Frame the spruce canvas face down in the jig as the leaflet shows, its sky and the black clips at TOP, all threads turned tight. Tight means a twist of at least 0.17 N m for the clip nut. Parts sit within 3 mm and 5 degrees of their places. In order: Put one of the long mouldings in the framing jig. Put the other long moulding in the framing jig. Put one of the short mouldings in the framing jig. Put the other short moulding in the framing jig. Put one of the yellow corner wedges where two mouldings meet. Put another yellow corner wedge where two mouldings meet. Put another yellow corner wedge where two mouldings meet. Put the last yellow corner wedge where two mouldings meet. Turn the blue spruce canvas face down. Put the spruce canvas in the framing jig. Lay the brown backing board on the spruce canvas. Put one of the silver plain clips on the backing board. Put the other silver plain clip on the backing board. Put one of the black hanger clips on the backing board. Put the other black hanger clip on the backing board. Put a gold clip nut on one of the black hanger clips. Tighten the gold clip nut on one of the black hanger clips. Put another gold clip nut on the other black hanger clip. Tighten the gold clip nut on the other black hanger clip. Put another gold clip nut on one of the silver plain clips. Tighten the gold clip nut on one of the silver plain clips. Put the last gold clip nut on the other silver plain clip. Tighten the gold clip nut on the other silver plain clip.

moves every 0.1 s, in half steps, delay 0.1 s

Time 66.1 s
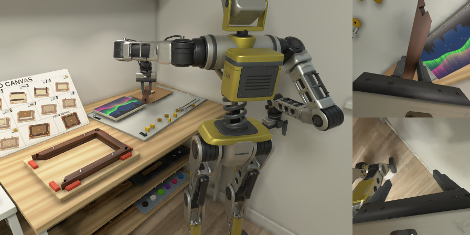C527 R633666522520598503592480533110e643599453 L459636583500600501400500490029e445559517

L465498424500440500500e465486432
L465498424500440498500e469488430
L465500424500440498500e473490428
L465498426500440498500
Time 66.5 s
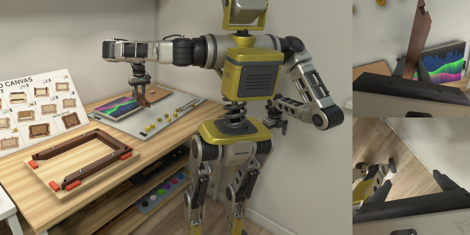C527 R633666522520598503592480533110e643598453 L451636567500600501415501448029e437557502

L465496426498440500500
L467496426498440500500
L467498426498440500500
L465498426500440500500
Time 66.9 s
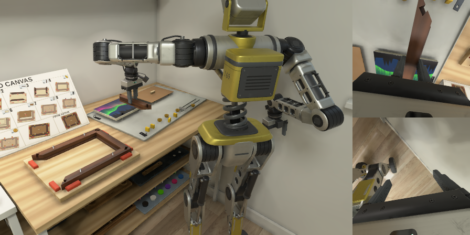C527 R633666522520598503592480533110e643599453 L444635551500600501446500416029e433555486

L465500424500442500500
L465500424500442500500
L465498426500440498500
L465498426500440498500
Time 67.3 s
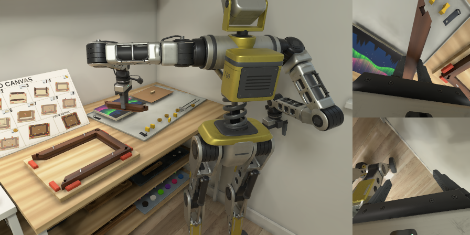C527 R633666522520598503592480533110e643599453 L435635533500600501492501400029e433552466

L465498426498440500500
L467498426498442500500
L467498426500442500500
L465498424500440500500e521490434
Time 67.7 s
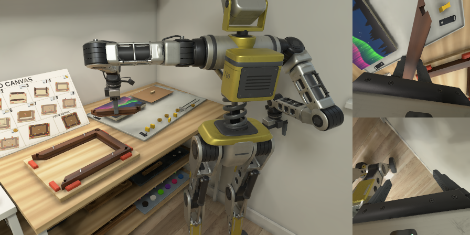C527 R633666522520598503592480533110e643599453 L429635519500600500530500405029e435550455

L465498426500440500500e524496440
L465498426500442500500
L465498426498442500500
L465498424498440500500
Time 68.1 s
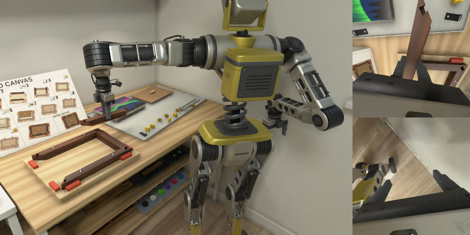C527 R633666522520598503592480533110e643599453 L420634501500600500572500431029e442548440

L465496426500440500500
L465498424500440500500
L465498426500442500500e529496460
L465498426500442500500
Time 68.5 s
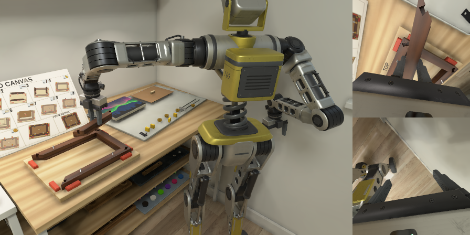C527 R633666522520598503592480533110e643599453 L413634485500600500595500469029e448546431

L467498426500440500500
L467498424498440500500
L465498426498442500500
L465496426500442500500e515504483
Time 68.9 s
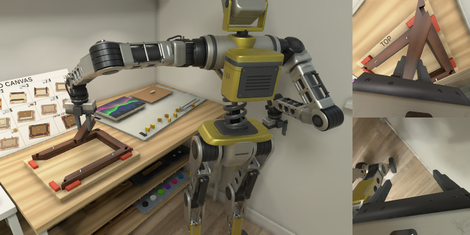C527 R633666522520598503592480533110e643599453 L406634471500600500600500508029e451545427

L465496426500440502500e515508483
L465498426500440502500
L467498428500442500500
L467498432498446500500
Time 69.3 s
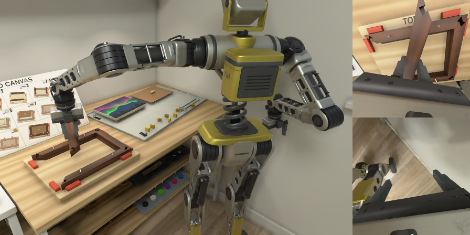C527 R633666522520598503592480533110e643599453 L398633453500600501584500554029e455546423

L472502440498454500500
L477506454500464500500
L486512471500476502500
L493514484498486502500
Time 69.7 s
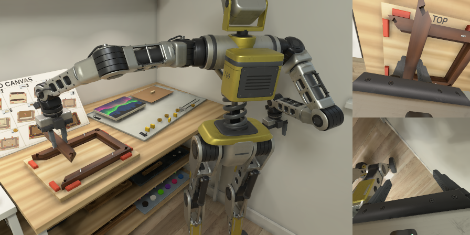C527 R633666522520598503592480533110e643599453 L393635443500600500566500575029e455547423

L496510494
hold
L500500500
hold
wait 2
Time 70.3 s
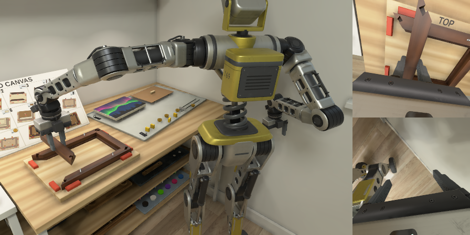C527 R633666522520598503592480533110e643599453 L393636442499600500564501577029e454548424

L500498500502500498500
hold
L500500500500500500500
hold
hold
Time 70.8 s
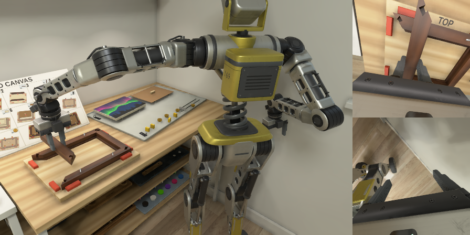C527 R633666522520598503592480533110e643599453 L393636442500600500564500577029e454548424

L497500486
L492504469
L484508445
L479512431
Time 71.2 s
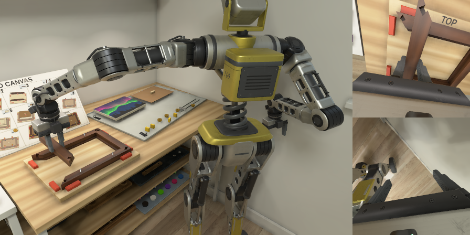C527 R633666522520598503592480533110e643599453 L392636439500600500564500577029e454549424

L482522441
L487532461498500500500
L493530482
L496524494
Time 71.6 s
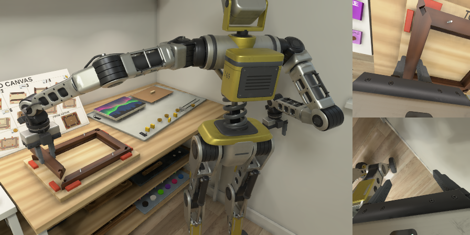C527 R633666522520598503592480533110e643599453 L388641427500600500564500577029e453555425

L500520498
L500518502
L502516504
L502514506
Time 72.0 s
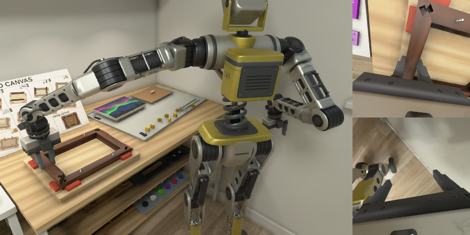C527 R633666522520598503592480533110e643599453 L388646427500600499564500577029e452558427

L502512502
L500510500
L500512498
L500514500
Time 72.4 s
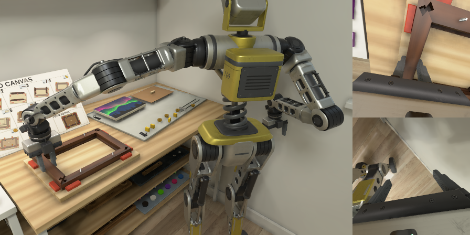C527 R633666522520598503592480533110e643599453 L388649427500600499564500577029e452560427

L500512500
L502510500
hold
hold
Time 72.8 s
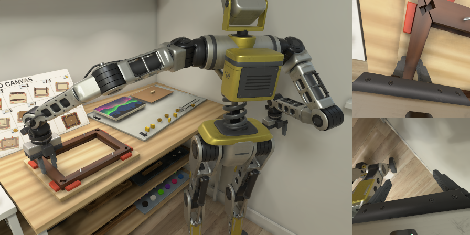C527 R633666522520598503592480533110e643599453 L388651427500600499564500577029e451561428

L500502500500500500511
L502500500
hold
L500498500
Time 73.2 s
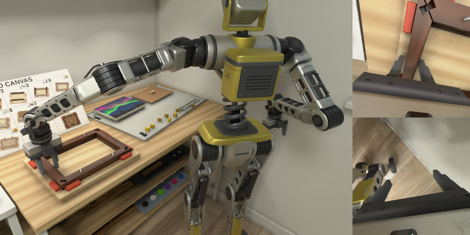C527 R633666522520598503592480533110e643599453 L388651427500600499564500577040e451561428

hold
hold
hold
L500486500
L502470502500502500500
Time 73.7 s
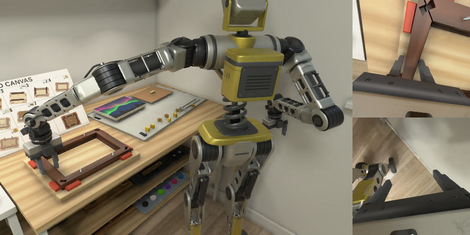C527 R633666522520598503592480533110e643599453 L388651427500600499564500577040e451561428

L509450507500512500500
L517440519500528498500
L535456536500556498500
L548480553502580500493
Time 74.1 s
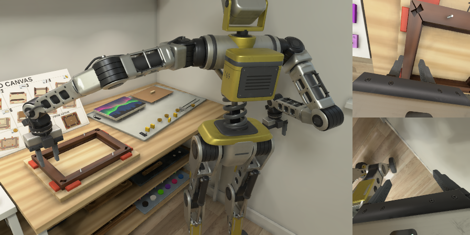C527 R633666522520598503592480533110e643599453 L390642429500600499571500570040e454554424

L554494560502592500500
L555498564500596498500
L557500564500598498500e517488487
L557500564502596498500e517494487
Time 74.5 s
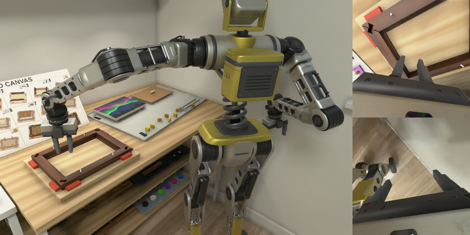C527 R633666522520598503592480533110e643599453 L401639441500600499599500513033e459548419

L559500562502596498500
L557500564502596500500
L557502564500596500500
L557500564500596498500e492492507
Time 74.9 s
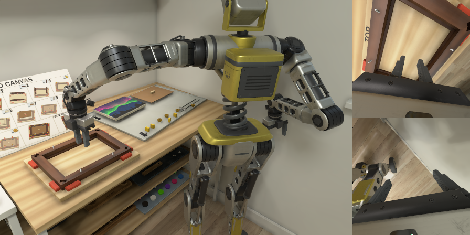C527 R633666522520598503592480533110e643599453 L413639455500600500583500445033e461545418

L559500564500598498500e491498509
L557500564502598498500
L559500564502596498500
L557500564502596500500
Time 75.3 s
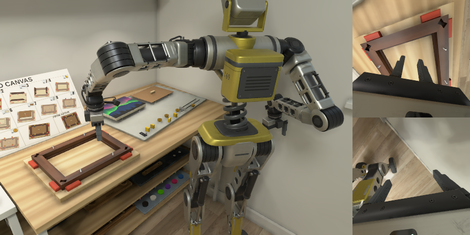C527 R633666522520598503592480533110e643599453 L426639469500600500525500403033e459544420

L557500564500596500500e470498528
L557500562500596500500e468506532
L557500564500596500500e465504537
L557500564500596500500e461502543
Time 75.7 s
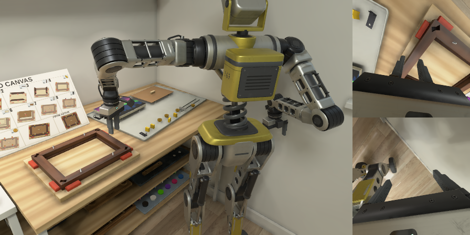C527 R633666522520598503592480533110e643599453 L438639483500600500456500410033e453543425

L557500564500596498500e459510549
L559500562500598498500
L557500564502598500500
L557500564502596500500
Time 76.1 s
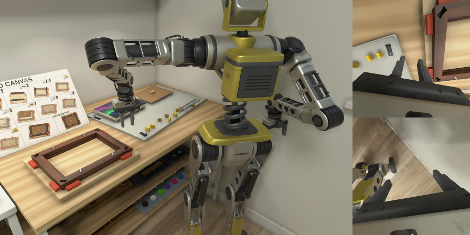C527 R633666522520598503592480533110e643599453 L450639496500600500407500462033e444544436

L557500562500594500500
L554500558500590500500
L546508551500576500500
L535518540500560500500
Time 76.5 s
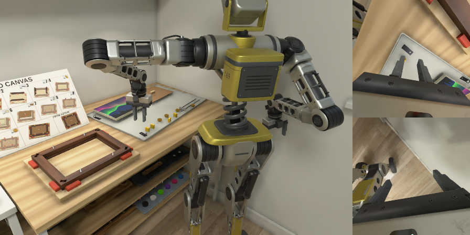C527 R633666522520598503592480533110e643599453 L462639509500600500405500531033e437548452

L520524523500536500500
L509522509500516500500
L502514502
hold
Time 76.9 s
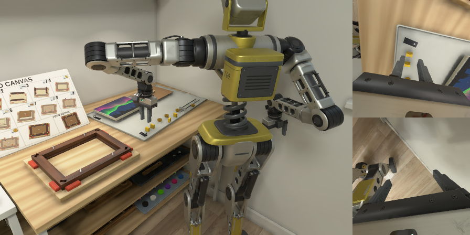C527 R633666522520598503592480533110e643599453 L467644515500600500419500558033e434553462

hold
hold
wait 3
L504508502500498500500
L506518502500496500500
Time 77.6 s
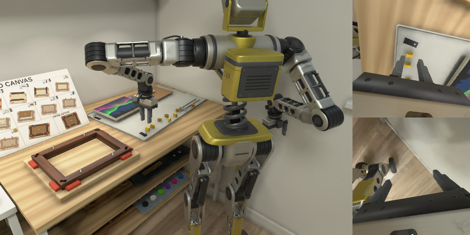C527 R633666522520598503592480533110e643599453 L467644515500600500419500558033e434553462

L508530501500494500500
L508538501502494500500
L504534500
L500526500
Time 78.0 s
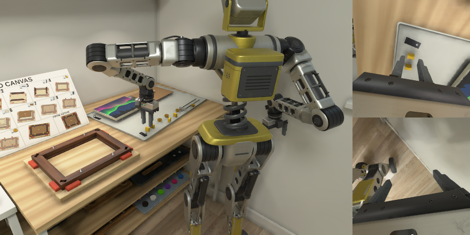C527 R633666522520598503592480533110e643599453 L469650515500600500416500555033e433555466

L500518500
L500512500
hold
hold
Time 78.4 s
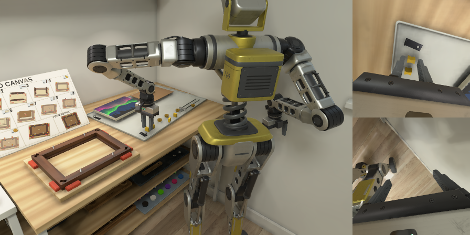C527 R633666522520598503592480533110e643599453 L469654515500600501416500555033e433557469

hold
L500500500500500500467
hold
hold
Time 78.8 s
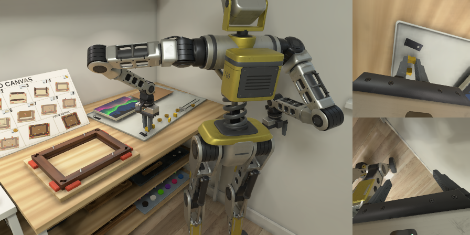C527 R633666522520598503592480533110e643599453 L469654515500600501416500555019e433557469

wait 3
L500484500
L500466500
L498446500
L492432499500498500500
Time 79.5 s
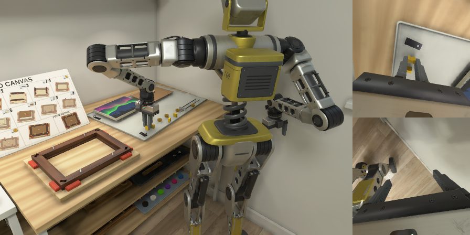C527 R633666522520598503592480533110e643599453 L469651515500600501416500555019e433555467

L467430490498488500500
Re500500500 L439440482498478500500e521474422
L408462476500470498500
L386484470500462498500
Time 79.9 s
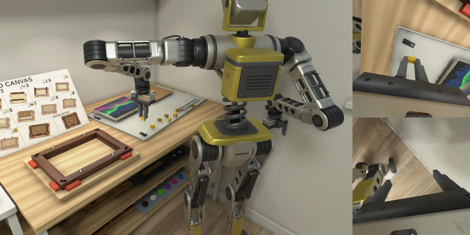C527 R633666522520598503592480533110e643599453 L462637513500600500412500548019e436549454

L375496465500458500500
L375496467500458502500
L377496467500460502500e512498475
L381498468500460502500e507506485
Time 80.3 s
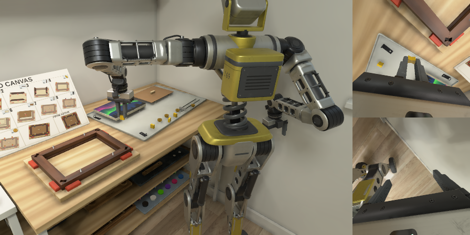C527 R633666522520598503592480533110e643599453 L437634507501600500402501520019e441546443

L396502471500466500500
L418506478498472500500
L447510486498482502500
L473514492500490502500
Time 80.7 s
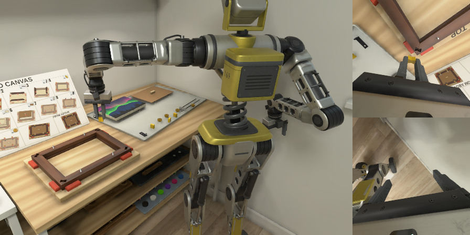C527 R633666522520598503592480533110e643598453 L415635501501600500400501495019e441547442

L490510497
hold
hold
hold
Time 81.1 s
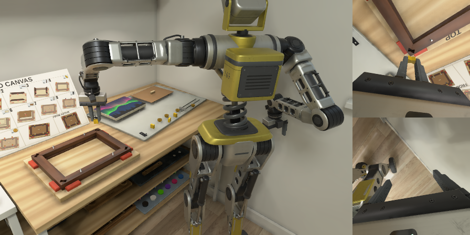C527 R633666522520598503592480533110e643598453 L411636500500600500400500490019e440547443

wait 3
L502508494
L503514490500502500500
L505522488
L503526490
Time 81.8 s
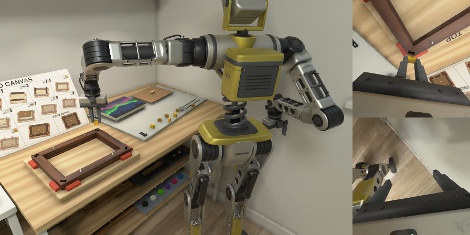C527 R633666522520598503592480533110e643598453 L412638498500600500400500491019e440547443

L502526494498500500500
L500522498
L500518500
L500514500
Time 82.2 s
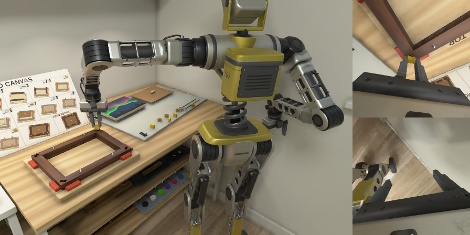C527 R633666522520598503592480533110e643598453 L412644497500600499400500491019e440547445

L500508500
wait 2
L500504500
L500502500
hold
L500502498
L500506498
L500508498
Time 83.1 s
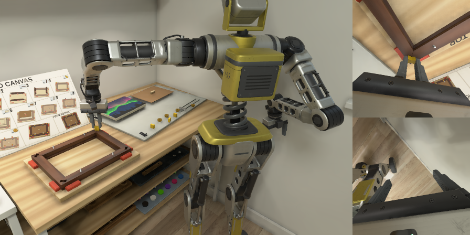C527 R633666522520598503592480533110e643598453 L412644497500600500400500491019e439547445

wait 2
L500504498
L500502498
L500502500
L500502502
L500506502
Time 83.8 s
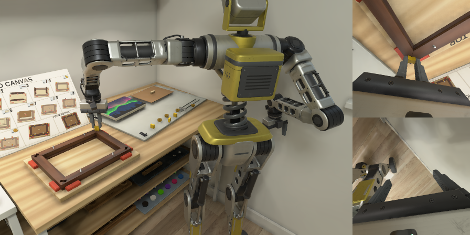C527 R633666522520598503592480533110e643598453 L412644497500600500400500491019e439547445

L500508502
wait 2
L500504502
L500502502
L502502502
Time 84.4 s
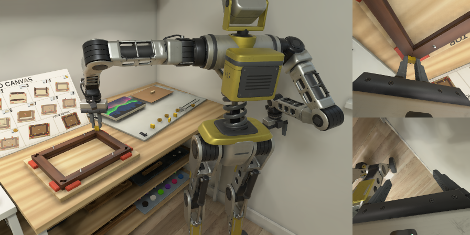C527 R633666522520598503592480533110e643598453 L412644497500600499400500491019e439547446

L502502500
L502504500
L502506500
L502506500
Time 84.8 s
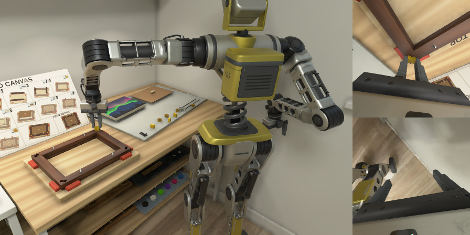C527 R633666522520598503592480533110e643598453 L412645497500600500400500491019e439547445

hold
hold
L502506500
L502510500
L500514500
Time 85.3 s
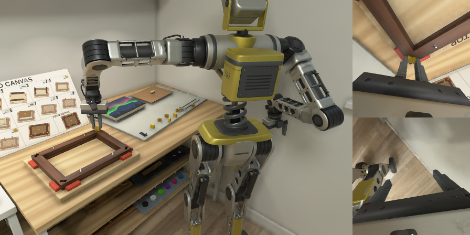C527 R633666522520598503592480533110e643598453 L412646497500600500400500491019e439548446

L500512500
hold
L500502502
hold
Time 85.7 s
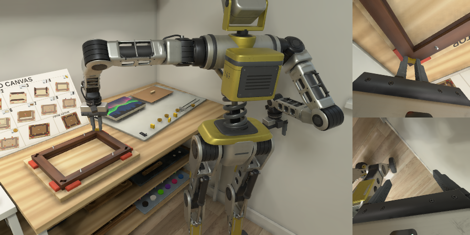C527 R633666522520598503592480533110e643598453 L412648497500600499400500491019e438548447

hold
L500502500502500500510
L500500500502500500509
hold
hold
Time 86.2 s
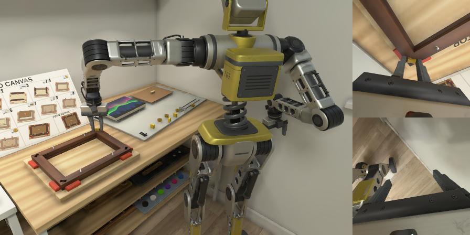C527 R633666522520598503592480533110e643598453 L412648497500600500400500492028e438548447

hold
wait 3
L500484500
L506470504498502500500
L531462514496510502500e509498481
